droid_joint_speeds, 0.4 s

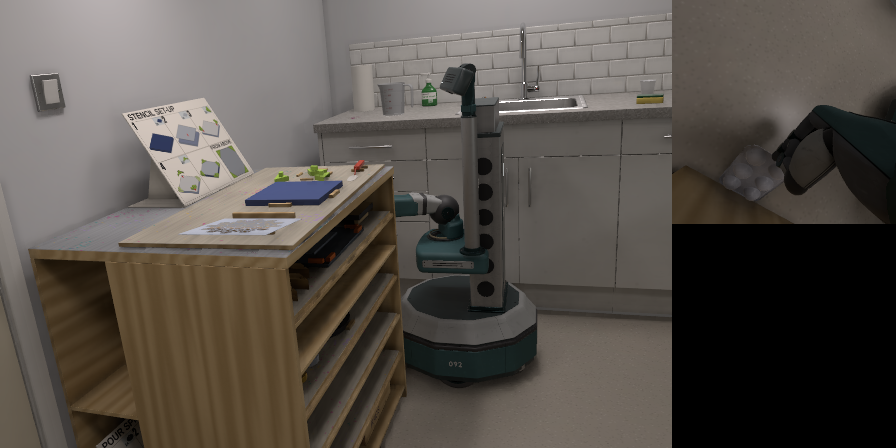R joints -24 76 90 14 121, 500 216 88, 8 60 -80, -11 -79 -60, 0, tips 21 43 80, 18 44 123, 6 44 75. Torso joints 126. Base. Camera -269 2196 1227, 32 -91 -28, -95 -30 -9

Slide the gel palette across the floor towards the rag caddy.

[0.00, 0.00, -0.01, 0.01, 0.00, 1.00, 0.000, 0.000, 0.000, -0.003, 0.007, 0.003, 0.000, 0.000, 0.000, 0.000, 0.000, 0.000, 0.000]
